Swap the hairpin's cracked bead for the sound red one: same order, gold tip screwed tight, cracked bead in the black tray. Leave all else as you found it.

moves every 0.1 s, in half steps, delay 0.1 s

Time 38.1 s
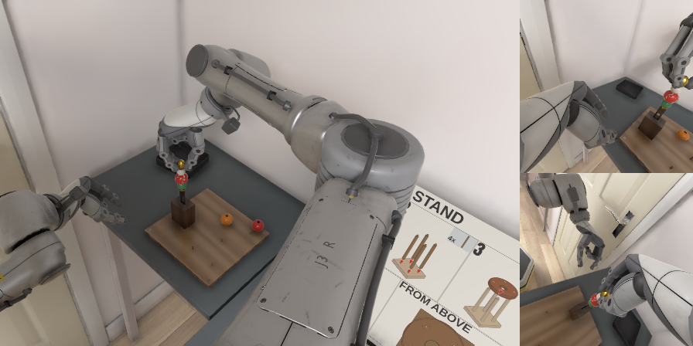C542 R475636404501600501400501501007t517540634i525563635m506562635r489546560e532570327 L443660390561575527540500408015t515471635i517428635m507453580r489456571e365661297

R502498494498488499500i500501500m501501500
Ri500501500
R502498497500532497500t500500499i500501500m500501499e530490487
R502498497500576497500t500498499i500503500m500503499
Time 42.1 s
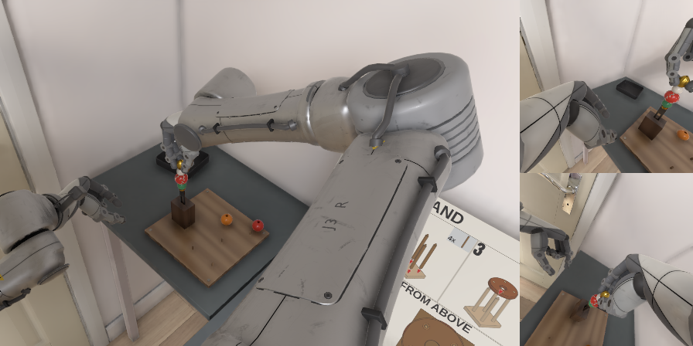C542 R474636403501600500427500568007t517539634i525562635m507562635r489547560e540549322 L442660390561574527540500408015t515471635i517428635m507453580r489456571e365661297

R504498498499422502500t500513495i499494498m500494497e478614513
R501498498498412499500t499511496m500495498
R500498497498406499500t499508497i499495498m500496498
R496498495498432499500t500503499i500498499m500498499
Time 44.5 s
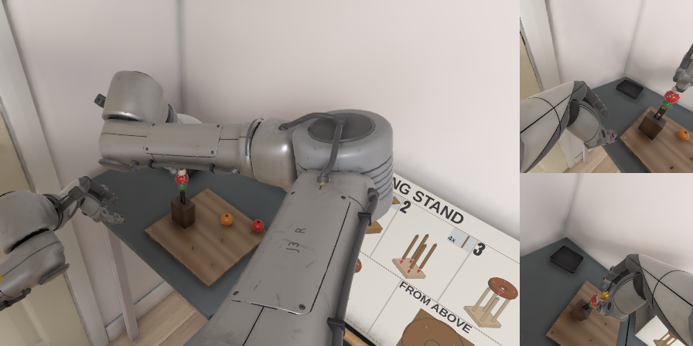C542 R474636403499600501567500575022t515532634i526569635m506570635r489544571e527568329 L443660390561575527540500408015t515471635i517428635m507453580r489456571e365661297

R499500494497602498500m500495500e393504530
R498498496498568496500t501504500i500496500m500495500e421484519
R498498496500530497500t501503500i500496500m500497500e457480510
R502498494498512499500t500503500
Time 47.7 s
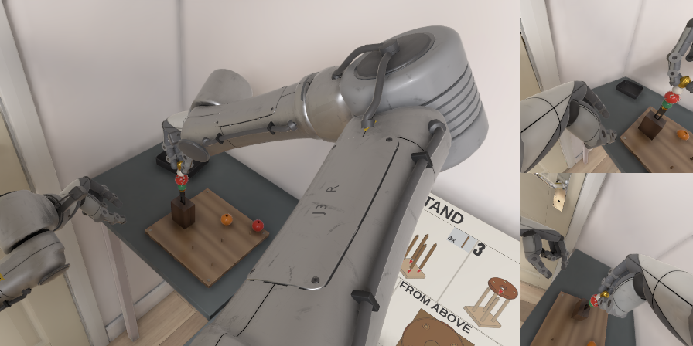C542 R475636403501600500434501575007t517539634i526562635m506562635r489547560e537543322 L443660390561575527540500408015t515471635i517428635m507453580r489456571e365660297

R500498497500442500500t499515495e531614498
R502498497498428499500t499515495m500492497e516636502
R504498495498418499500t499515495i498493498
R502498497500408500500t499514495
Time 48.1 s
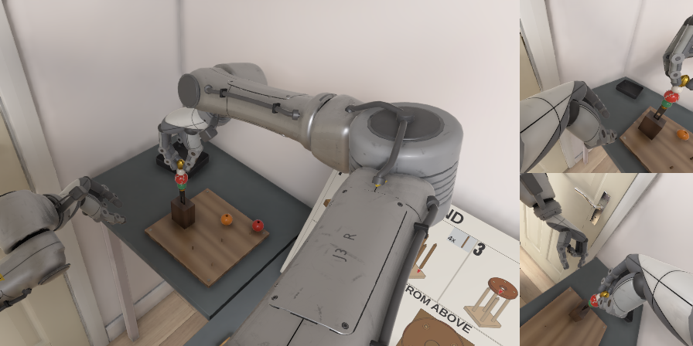C542 R475636403501600500407501537007t517539633i526562635m507562635r489547560e541560322 L443660390561575527540500408015t515471635i517428635m507453580r489456571e365661297

R497498498500410500500t499509497i499495499m499495498
R495498496497444500500t500502499i500498499m500499499
R498498496498476499500t500499500i500500499m500501500
R502498494500492497500i500501500
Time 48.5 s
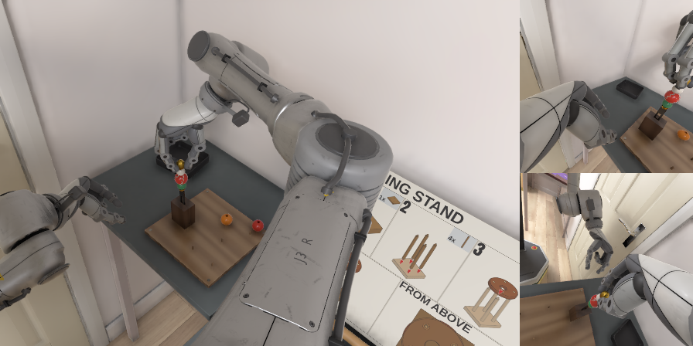C542 R474636403499600500401499488009t516537634i526562635m507562635r489547560e528571328 L442660390561574527540500408015t515471635i517428635m507453580r489456571e365661297

R504498495500508497500i500501500m500501500
R502498497501550498500t500500499i500502500m500501500e550482480
R502498497501584498500t500497500i500504500m500504500
R502498494502590501500t499496500i500505500m500505500
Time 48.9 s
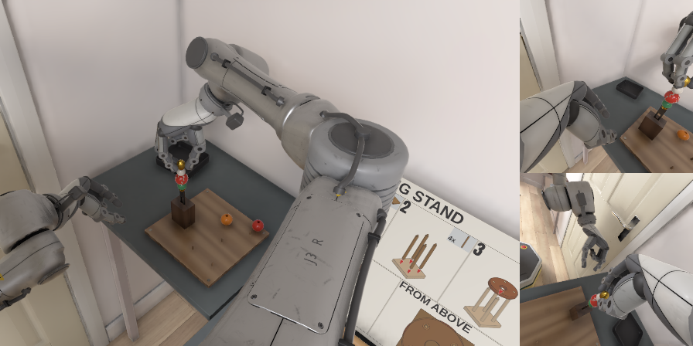C542 R475636403501600500400501509012t516536633i526565635m507564635r489547560e532570327 L443660390561574527540500408015t515471635i517428635m507453580r489456571e365661297

R499498494502584501500i500503500m500503500e541430476
R498498496502576501500m500503500r500498505e511404488
R498498496502568501500r500497507e500424493
R498498493502562501500t500499501i500501501r500497507e512484491
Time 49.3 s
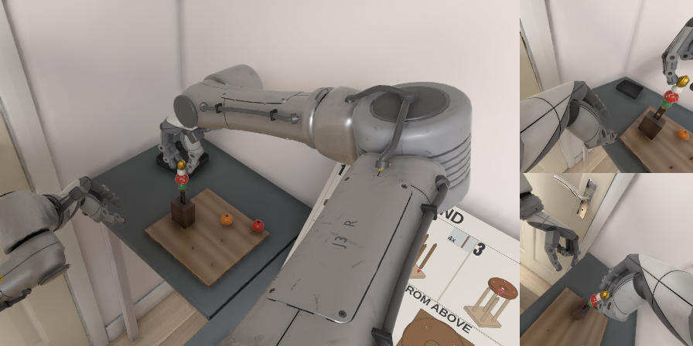C542 R475636403501600499423502564019t516533634i526568635m507569635r489545563e541554322 L443660390561574527540500408015t515471635i517428635m507453580r489456571e365661297

R498498493502562501500r500499506
R499500494502576501500
R498500496502592501500
R496498499503602500500r500500501
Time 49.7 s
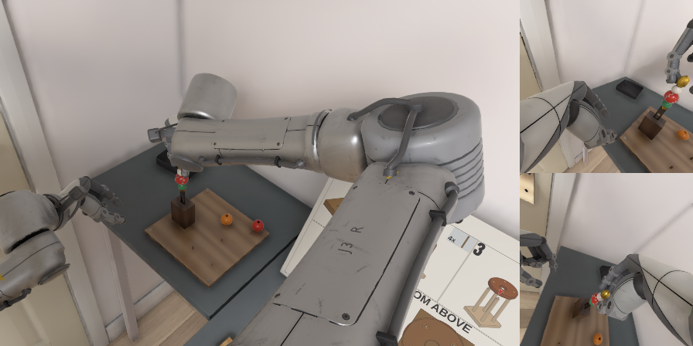C542 R475636402500600499466502594021t515532634i526569636m507570635r489544570e544556320 L443660390561575527540500408015t515471635i517428635m507453580r489456571e365660297

R496498499503606500500e450532533
R496498499501606498500
R496498499501606498500
R497498498500606497500e405520544
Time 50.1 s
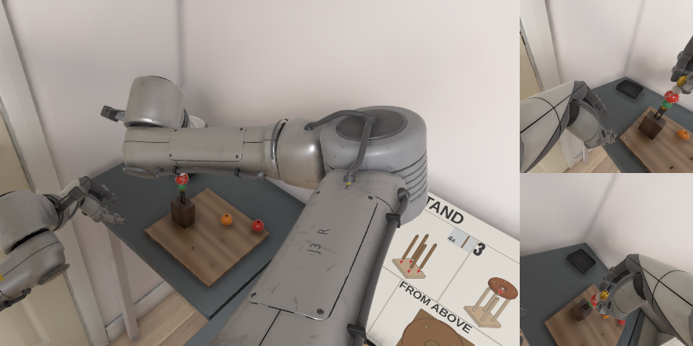C542 R474636403499600500542501591021t515532635i526569636m507570635r489544571e536564325 L443660390561575527540500408015t515471635i517428635m507453580r489456571e365661297

R500498497500606497500t500502500i500497500m500498500
R500498497498606496500t501506500i500493500m500495500e395522534
R498500496497602498500m500495500e394504528
R496498495498568499500t501505500m500495500e423488520
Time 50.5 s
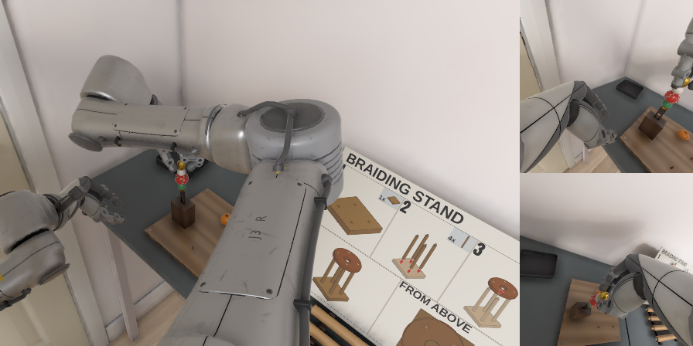C542 R474636403499600500594501534014t516536635i526565636m507567635r489544571e517569333 L443660390561575527540500408015t515471635i517428635m507453580r489456571e365661297

R498496496500530497500t500505499i499496499m500498499
R501496496498510499500t501510497i498493498m500496498r500500498
R502498494498500499500t501511496i498493497r500500497e496516499
R502498497500464500500t501509497i499493498m500495499r500500497e533504492
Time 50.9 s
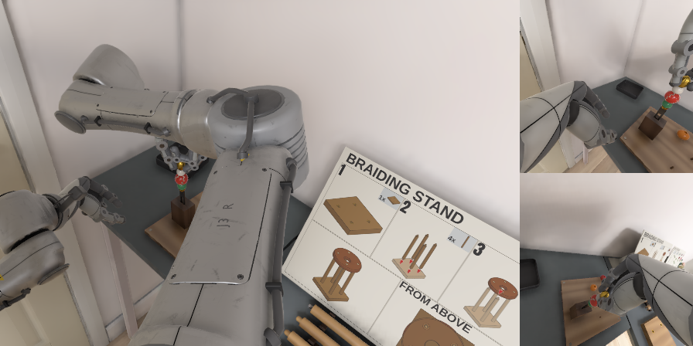C542 R474636403500600500599500512008t517539634i526563636m507564635r489544570e507567335 L443660390561575527540500408015t515471635i517428635m507453580r489456571e365660297

R502498497500422500500t500508498m499496499r500500497
R502496494500400500500t500510497i499492498m499495498r500500497
R502498494500394500500t500510497i498493498m500496498r500500497e594478468
R502498494499392502500t500507498i499495498m500498499r500501497
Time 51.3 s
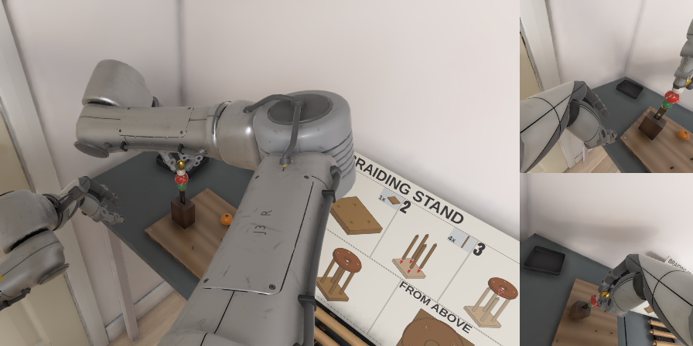C542 R474636403501600500578500563007t517539634i526562636m506563635r489544566e519565332 L443660390561574527540500408015t515471635i517428635m507453580r489456571e365661297

R501496496499392502500t500505499i499496499m500499500r500501497e590482463
R502496497500392503500t500504499r500501499
R501498496500392503500t500503499i499497499m500499500r500501501e573482459
R504500495500394503500t500503499r500500502
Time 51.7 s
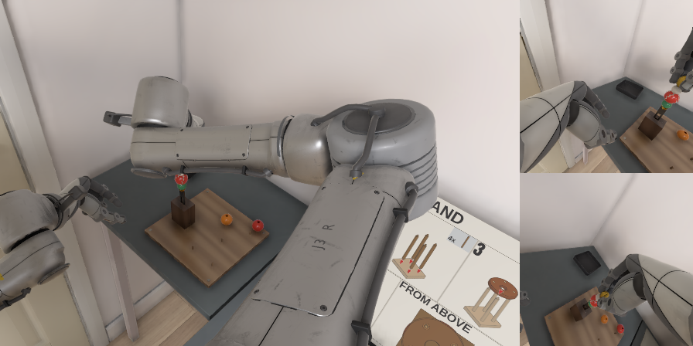C542 R474636403501600499509501600008t516538635i526562636m506563635r489545563e537561324 L443660390561574527540500408015t515471635i517428635m507453580r489456571e365660297

R501498496499394502500t500502499m500500499r500499503
R500498497500410503500t499502500r500499503e498444496
R501496498500430503500t499503500
R503496500500442503500t500507498i499495498m500498499e476470512
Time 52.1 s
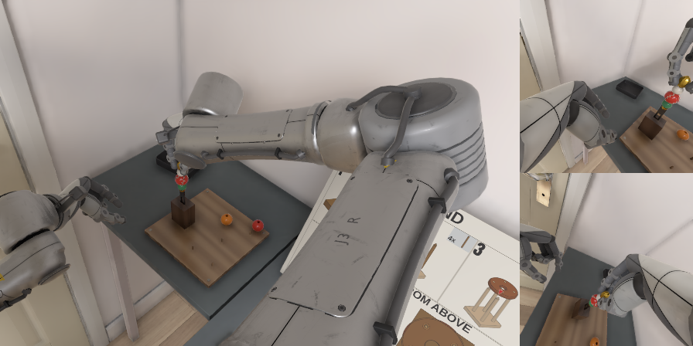C542 R475636403501600500443501582009t516537635i526562636m506564635r489544567e543553320 L443660390561575527540500408015t515471635i517428635m507453580r489456571e365660297

R500496500500442500500t500507498r500501498e494532508
R498496499500434500500t499505498i499496499m500499500e509604504
R500496497499428502500t499505498m500498500e497616508
R505498496499420502500t499506498r500500499 Le502502504
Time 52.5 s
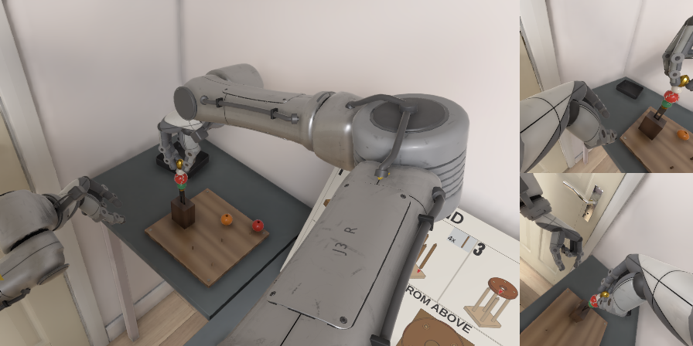C542 R474636403501600500412501548009t516538634i526563636m506564635r489545565e542558322 L443660390561574527540500408015t515471635i517428635m507453580r489456571e365660297

R500498497498406499500t499506498i499495498
R497496498500414500500t500503499i500497499m500499499
R495500494498450499500t500501500i500499500m500500499
R499498494498482499500t500499500i500501500m500501500r500500501
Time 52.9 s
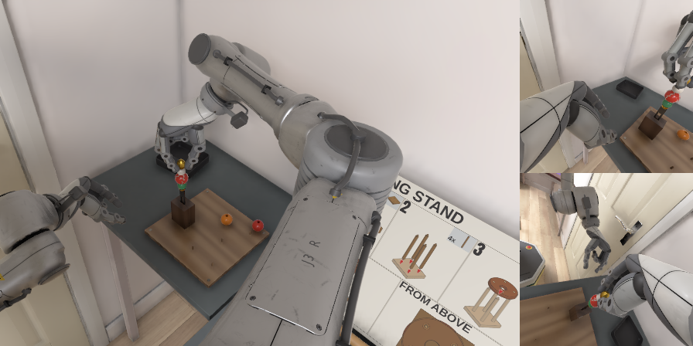C542 R474636403499600500401499490009t516538634i526562636m506563635r489545564e530571328 L443660390561575527540500408015t515471635i517428635m507453580r489456571e365661297

R504498495500492497500i500501500m500502500
R504498495500516497500i500502500
R501498498501560498500t500499500i500502500m500502500
R502498497500588500500t499496500i500505500m500504500e580470463
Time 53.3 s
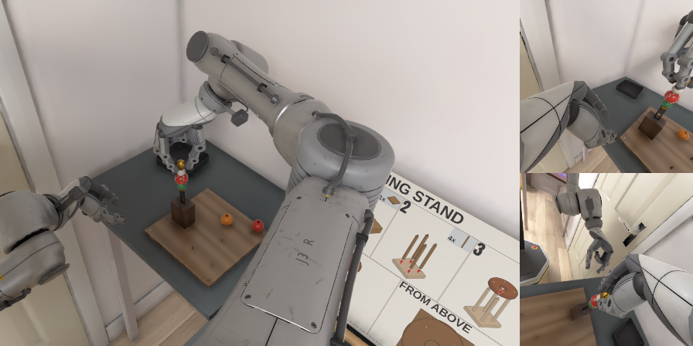C542 R474636403501600500400501496012t516536634i526564636m506565635r489545565e528571328 L443660390561574527540500408015t515471635i517428635m507453580r489456571e365661297

R502496494502588501500t499495500i499506500m500505501r500499503e564442468
R499496494502582501500r500499504
R498498496502574501500m500501501r500499504e515420486
R498500496502566501500r500500503
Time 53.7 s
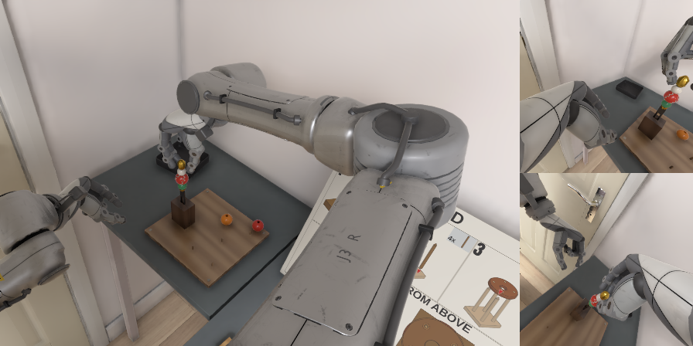C542 R475636403501600499417501556022t515532634i525570636m506570636r489544569e542560322 L443660390561575527540500408015t515471635i517428635m507453580r489456571e365660297

R499498494502562501500r500500502
R498498493502564501500m500500499
R498500493502580501500i500499499
R498500496503596500500e493550510
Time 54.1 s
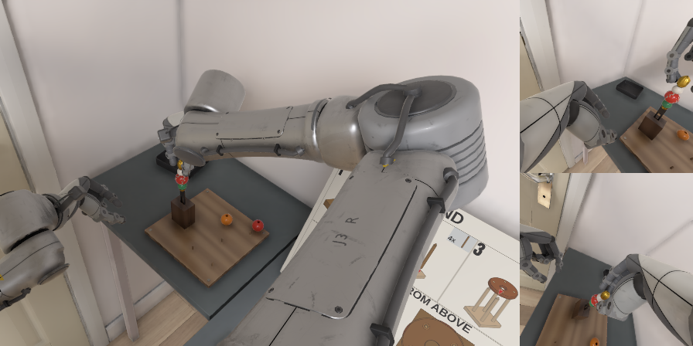C542 R475636402501600499453501588022t515531634i525570636m506570635r489544571e543552320 L443660390561574527540500408015t515471635i517428635m507453580r489456571e365661297

R498498499503604500500
R496498499503604500500e445526534
R496498499501606498500
R496498499500606497500e412516544
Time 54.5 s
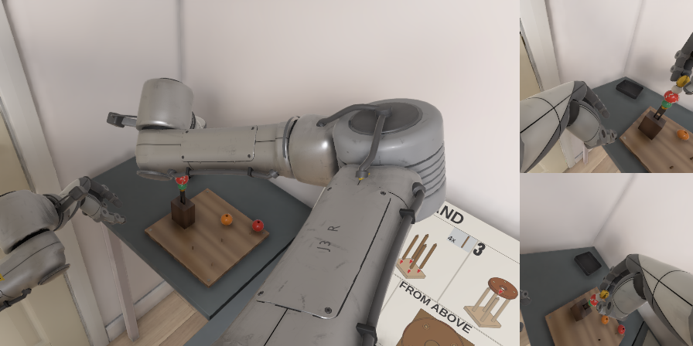C542 R474636403499600500527500596022t515531634i525569635m506570635r489544571e538560324 L443660390561575527540500408015t515471635i517428635m507453580r489456571e365660297

R497500498498606499500
R498498499498608499500t500502500i500499500m500499500e400522537
R500498497497606498500t501505500i500496500m500496500
R499498494498596496500t501505500e401514526
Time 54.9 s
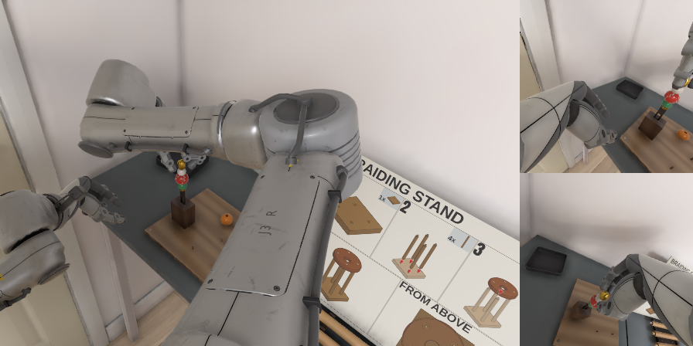C542 R474636403499600501588501548020t516532634i525569635m506569635r489544571e521565332 L443660390561575527540500408015t515471635i517428635m507453580r489456571e365661297

R498500493498560496500t501505500i500496500m500496500e428496516
R498498496498526499500i500496500m500496500 Le500496503
R502496494500510500500t500504499i500499500m500498500e486494502
Rt501510496i499496498m500497498r500500497
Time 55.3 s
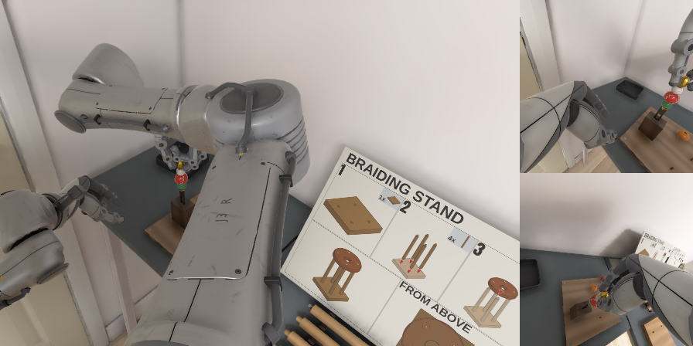C542 R474636403500600500599500512011t516537635i525564635m506564635r489544571e507565335 L442660390561574527540500408015t515471635i517428635m507453580r489456571e365660297

R501498498498502499500t501511496i499496498m500497498
Rt501510497i499494498m500496498r500500497
R500498497500500500500t500509498r500500497
Rt500509498r500500497
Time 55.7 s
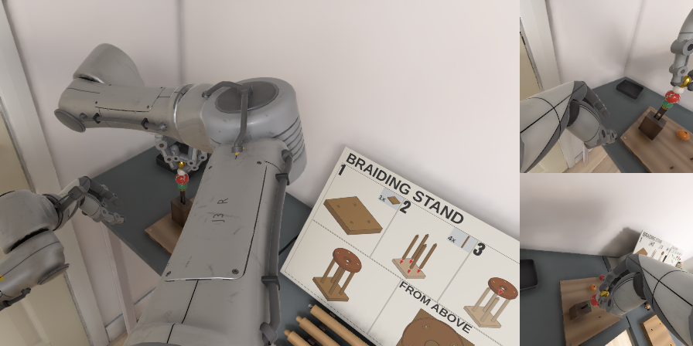C542 R474636403500600500599500510008t517540633i525565635m506563634r489544568e506565336 L442660390561574527540500408015t515471635i517428635m507453580r489456571e365660297

Rt500509497r500500497
R501496496t500509497r500501497
R501496496500478500500t500509497r500501497
R502496497500440500500t500508497r500501497
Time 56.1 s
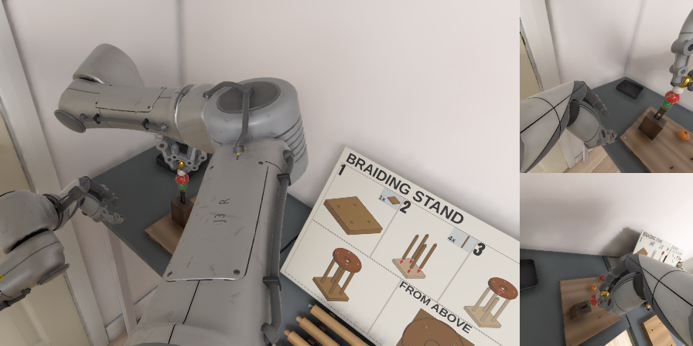C542 R474636403500600500599500512008t517540634i525565635m506563634r489545563e506565336 L443660390561574527540500408015t515471635i517428635m507453580r489456571e365660297

R504496495500414500500t500509497e578476483
R504498495502404501500t500510497i499493498m500496499r500501498
R504498495500402503500t500511497r500502499e584474471
R502498497499402502500t500512496i499492498m500496498
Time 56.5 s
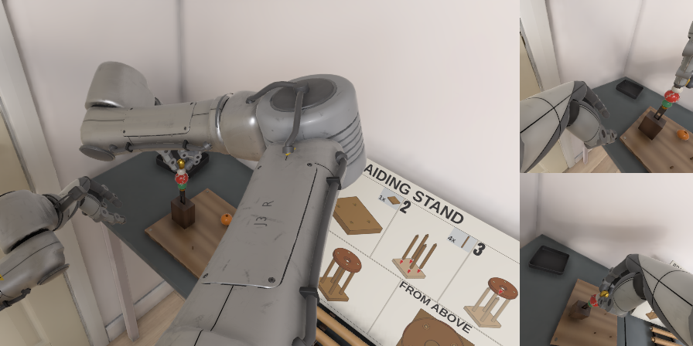C542 R474636403500600500573500568008t517540634i526564635m507563634r489546561e520561332 L443660390561574527540500408015t515471635i517428635m507453580r489456571e365661297

R501496496499402502500t500512496m500495498
R501496496500402503500t500512496e576494462
R504498495500402503500t500512496
R504498495500402503500t500512496e547480470
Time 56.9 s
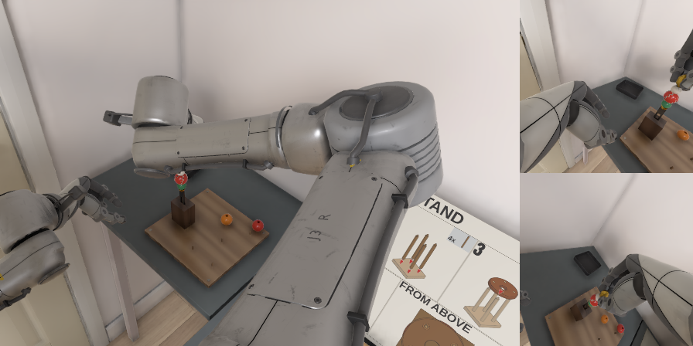C542 R474636403501600499510501600007t517540634i526564635m507563635r489547560e536557325 L443660390561574527540500408015t515471635i517428635m507453580r489456571e365661297

R502500497500410503500t500512496i498492497
R501498498500424503500t500512496e498456496
R500498497500434503500t500512496
R500496497502440501500t500512496e459440514
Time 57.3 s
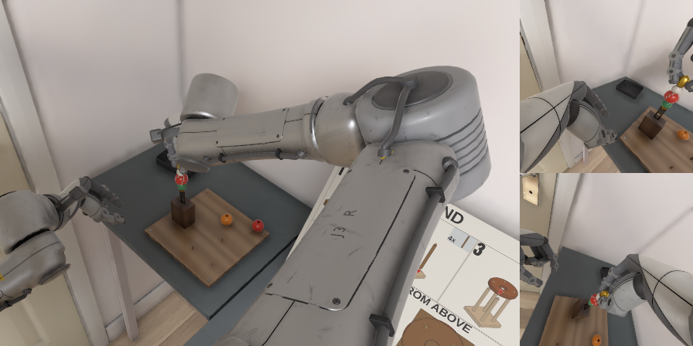C542 R475636402501600499450501586007t517540634i526564635m507563635r489547560e542550321 L443660390561575527540500408015t515471635i517428635m507453580r489456571e365661297

R500494500502446501500t500512496e480488510
R500494500500450500500t500512496e512560504
R498500496498450499500t500512496e526606499
R502500497498440499500t500512496e510620503
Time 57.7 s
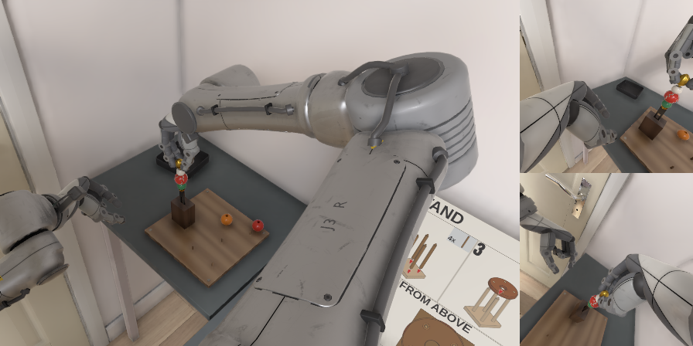C542 R474635403500600500420500560007t517540634i526564635m507562634r489547560e539548322 L442660390561574527540500408015t515471635i517428635m507453580r489456571e365661297

R504500498500422500500t500512496
R501498498500408500500t500512496
R497498498500402500500t500512496
R495494496498422499500t500512496
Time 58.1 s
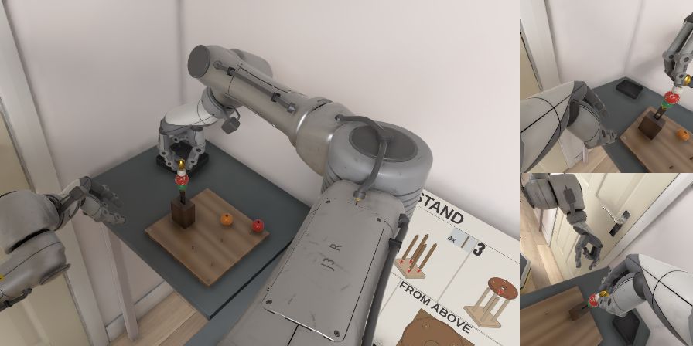C542 R475635403500600501400500505007t517540634i526564635m507562634r489547560e536568325 L443660390561575527540500408015t515471635i517428635m507453580r489456571e365660297

R498486496498462499500t500512496
R501478496t500512496e475482514
R504476495t500510497i499493498m500497499e491482506
R502480497t499507498i499494498m500498499
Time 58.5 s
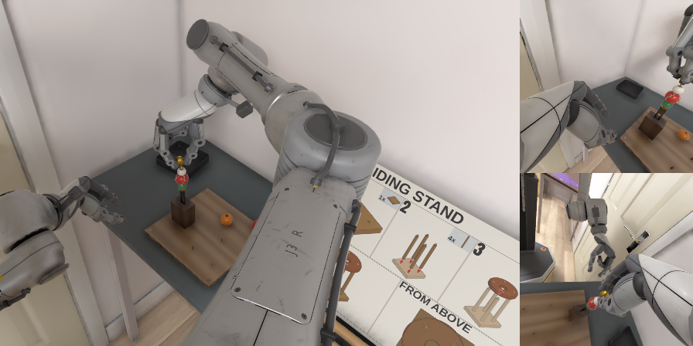C542 R474633403499600500402499479007t517540634i526564635m507562634r489547560e525570330 L443660390561574527540500408015t515471635i517428635m507453580r489456571e365660297

Rt499507498
Rt500508498
Rt500508497
Rt500508497
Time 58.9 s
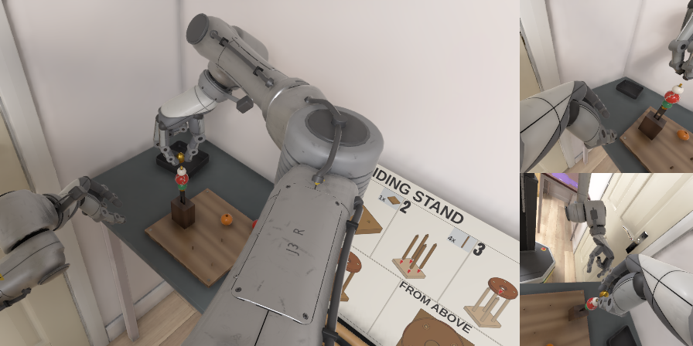C542 R474631403500600500402500479008t517539634i526564635m507563634r489547560e525568330 L443660390561574527540500408015t515471635i517428635m507453580r489456571e365661297

R501492496t500508497
R504480495t500508497
R510472490t500508497
R524472481t500508498
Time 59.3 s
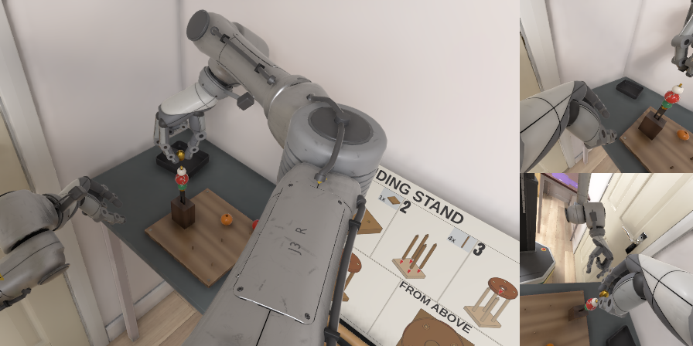C542 R475629403500600500402500479008t517539634i526564635m507562634r489547560e525567330 L443660390561574527540500408015t515471635i517428635m507453580r489456571e365661297

R544476471503506502500t500508498
R564482458508516509500t500508498e603494445
R578486446512524514500t500509497e622496424 L506494499e505496506
R584486441512528514500t500509497e620500410 L512486501e509492512
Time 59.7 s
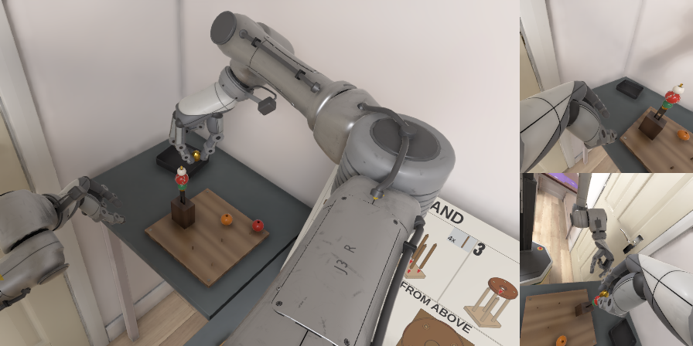C542 R485625396497600505401497487008t517539634i526564635m507562634r489547560e540565323 L443660390561574527540500408015t515471635i517428635m507453580r489456571e365661297

R583484442512528514500t500510497i498493498m500497499e607500403 L522472507e521490526
R581488441512528514500t500512497m500496499e597504397 L533458512500502500500e535494544
R582486444514528515500t500512496i498492497e586502395 L544442521501504498500e531484573
R582488444514528515500t500512496e574500391 L554432525501506498500e526474592
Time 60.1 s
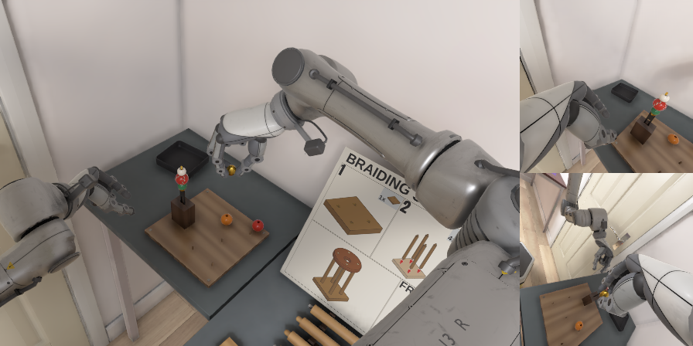C542 R503621385489598516401488508007t517540634i525564635m507562635r489547560e564564301 L449653393562574526539500408015t515471635i517428635m507453580r489456571e369660302

R581488445512528514500t500511496e563498392 L555432523e540470587
R579488444512528514500t500511496e553500392 L552436521500504500500
R577488443512528514500t500511496e544498391 L550450520e543472562
R579488441512528514500t500512496e536494392 L552472521e526468562
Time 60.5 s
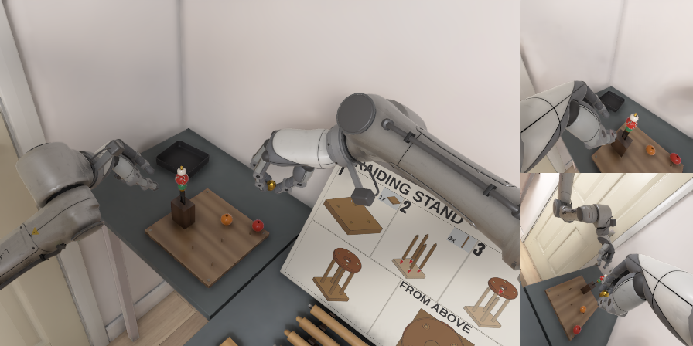C542 R520619373484594529407476527007t517539634i525564635m507562635r489547560e579563277 L461640398563574524536500407015t515471635i517428635m507453580r489456571e377655319

R579486444512528514500t500512496e526492395 L546492519e522474544
R578488446512528514500t500512496e519494397 L537506518e525486524
R574488448513526512500t500512496e512494404 L530510513e522492514
R567490450512524511500t500512496e506494415 L524510508e511490516
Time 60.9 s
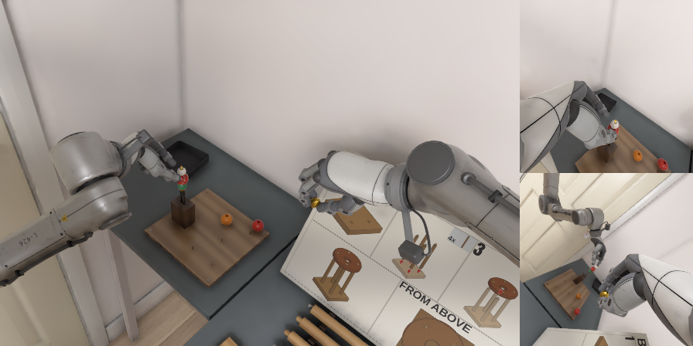C542 R538616362482589542417463543007t517539634i525564635m507562635r489547560e585560252 L471639402563574524536500407015t515471635i517428635m507453580r489456571e383650328

R553492459510520510500t500512496e502494434 L514506505e504490515
R535494474507514508500t500512496
R518496486503508502500t500510497i499493498m500497499
R506496495t499508498i499494498m500498499
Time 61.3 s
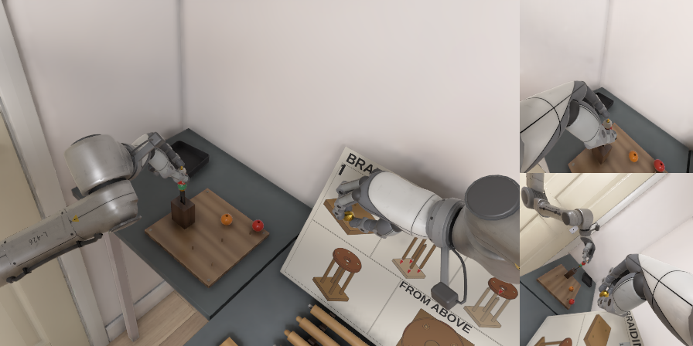C542 R548615355482585550426455550007t517539634i525564635m507562635r489547560e586558237 L474640403563574524536500407015t515471635i517428635m507453580r489456571e384648330

Rt499508498
Rt499508498
Rt499508497
Rt499508497
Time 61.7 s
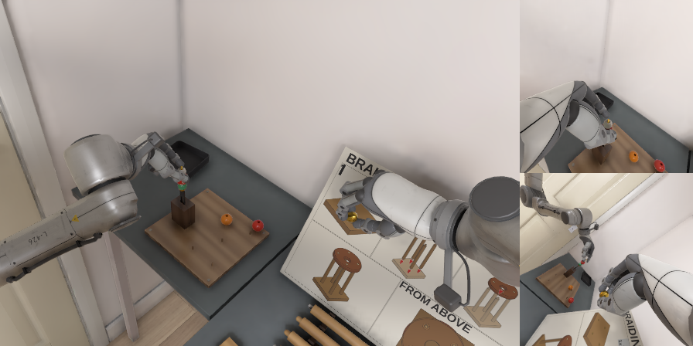C542 R549615355483585550426455551008t517539634i526563635m507562635r489547560e586558235 L474640403563574524536500407015t515471635i517428635m507453580r489456571e384648330

R496498499t499508497i499495498
R493500500t499508497
R493500500t499509497 L496498499
Rt499508498
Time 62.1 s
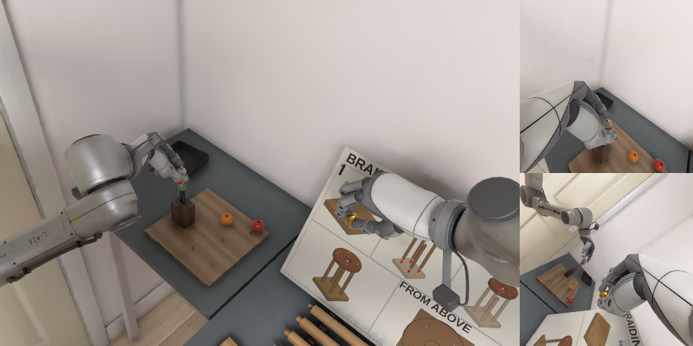C542 R549615355483585550426455551008t517539634i526564635m507562635r489547560e586558236 L474640403563574524536500407015t515471635i517428635m507453580r489456571e384648330

Rt499508498
Rt499508498
Rt499508498 Lt501497500i500501500
Rt499508497 Lt501494500i500505500
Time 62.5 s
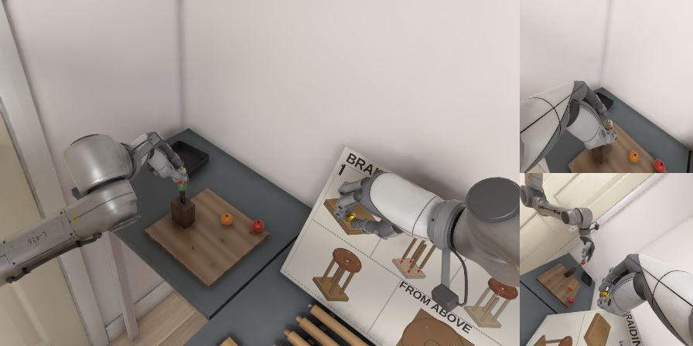C542 R549615355483585550426455551008t517539634i526564635m507562635r489547560e586558236 L473640403563574524536500407015t515471635i517428635m507453580r489456571e384648330

Rt499508497 Lt501494500
Rt499508497 Lt501494500i500505500
Rt499508498 Lt501495500i500505500
Rt499508498 Lt501495500i501506500
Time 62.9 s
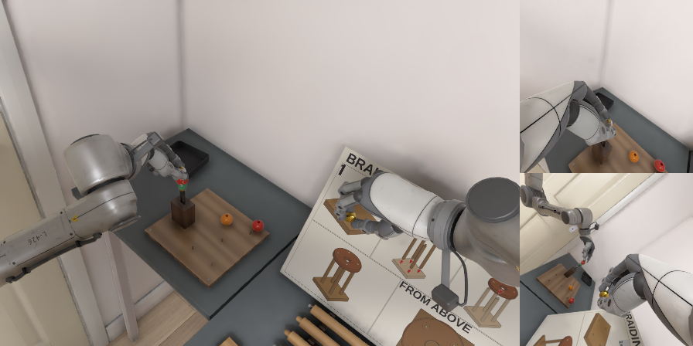C542 R549615355483585550426455551008t517539634i526564635m507562635r489547560e586558236 L473640403563574524536500407006t516464635i517433636m507453580r489456571e384648330

Rt499508498 Lt500497499i500504499
Rt499508498 Lt501493497i501507497m500500497r500500497
Rt499508498 Lt501492497
Rt499508497 L498490499t501490498i501508498m500500496r500500497
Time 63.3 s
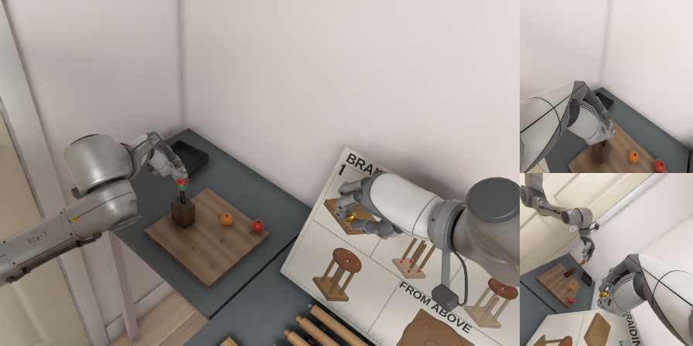C542 R549615355483585550426455551008t517539634i526564635m507562635r489547560e586558236 L473640403563574524536500407004t516464634i517434635m507453579r489456570e384648330

Rt499508497 L498478499t501491498m500500497r500500497
Rt499508497 L497466498i501509498m500500497r500500497
Rt499508498 L496460495t501492498m500500497r500500497
Rt499508498 L501468486t501491498m500500497r500499497
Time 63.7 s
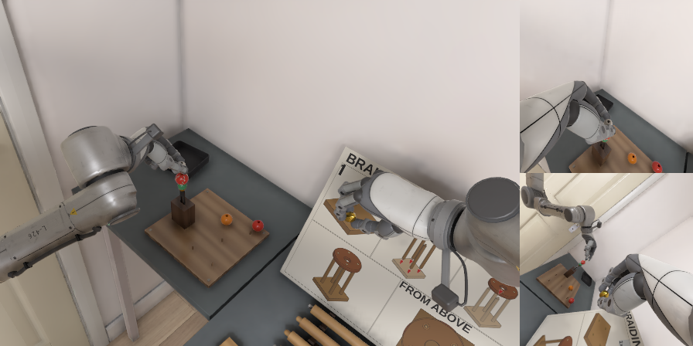C542 R549615355483585550426455551008t517539634i526564635m507562635r489547560e586558236 L473635403563574524536500407004t516463635i517434636m507452575r489456566e385647331

Rt499508498 L503484472e499492512
Rt499508498 L506502452t501491497m500500497r500499498e483496510
Rt499508498 L509518434e488508489
Rt499508497 L511534431500500500500e498522466
